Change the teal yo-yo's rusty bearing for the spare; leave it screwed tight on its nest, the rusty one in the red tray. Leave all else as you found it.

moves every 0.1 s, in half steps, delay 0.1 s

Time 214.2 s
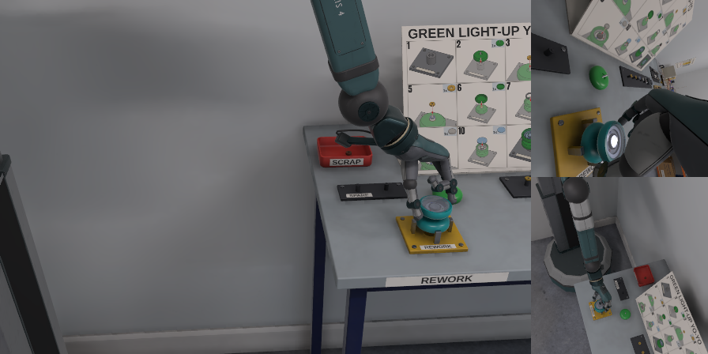C532 R568642449528588462581499558044t515507624i515587625m506544574e498513447

R490510503454462452500
R494506501472478468500
R498502500489492489500
hold
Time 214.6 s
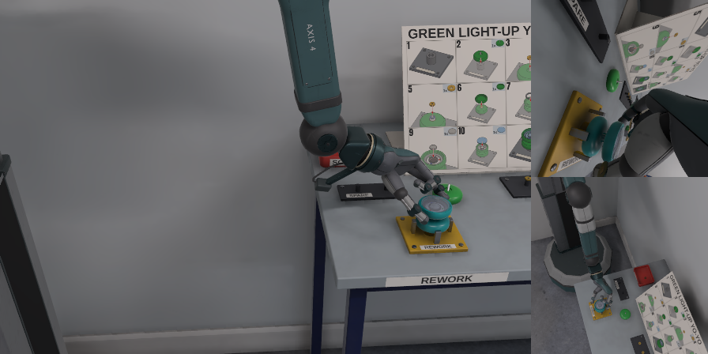C532 R567643450563560451562500579044t515507624i515587625m506544574e495523449

hold
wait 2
R500500500502502500500t500504500i500495500
R500498500504502502500
R500498500503502504500t500504500
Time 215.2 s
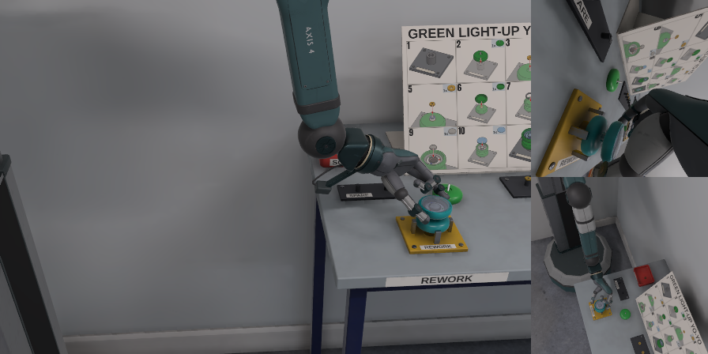C532 R567643450563560451562500579043t515507624i515586625m506544574e495523449

R500500500503502504500t500504500i500495500
R500500498503502504500t500504500i500495500
R500498498503502504500i500495500
R500498500503502504500t500501500i500497500
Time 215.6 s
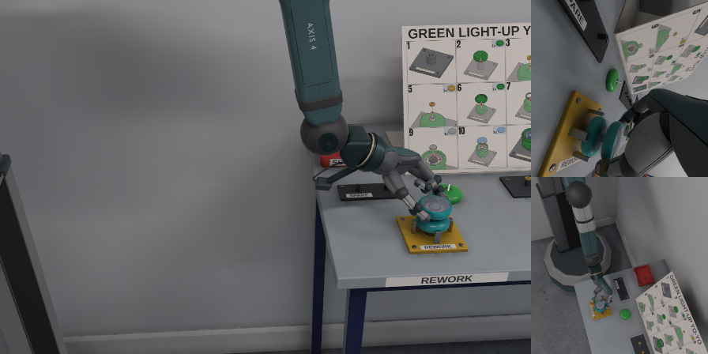C532 R567643450560563451563500578035t515512624i515581626m506544574e496521449

R502498498507506507500t500506499i501492499m500500498
R506496497531524528500t500511499i501488499m500500497
R513492496554548549500t500512499i501487499m500500497
R513490492566566551500t501514499i501485498m500500497
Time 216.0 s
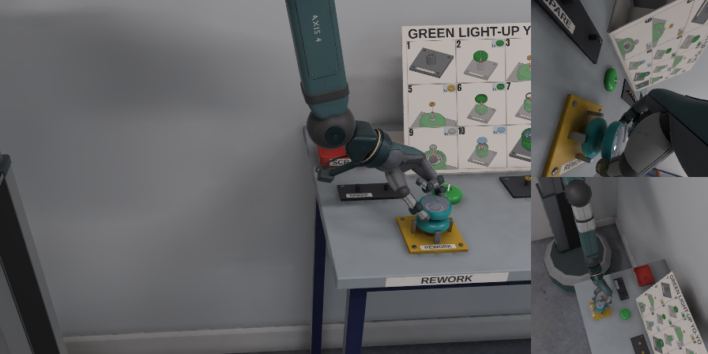C532 R568643450543579456573498568033t514513624i515579625m506544572e497515448

R511492491568578541500t502514499m500500497
R507496489567586526500m500500497
R503498488567590514500m500500497
R499500490566590502500
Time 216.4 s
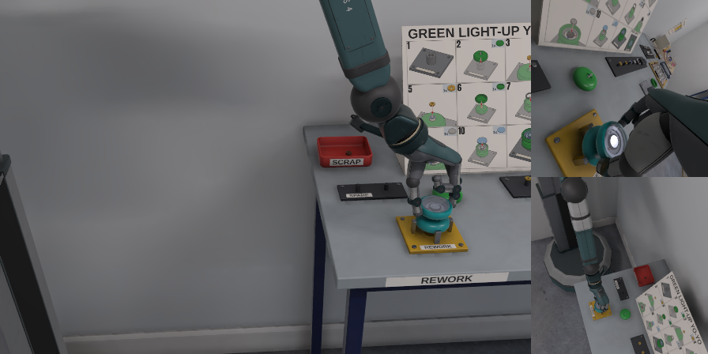C532 R568642449505599486597499522033t514513624i515579625m506544568e498512445

R496502487568588490500m500500497
R491504489567584476500
R489506491569576466500t503514498m500500497
R489510493570566452500
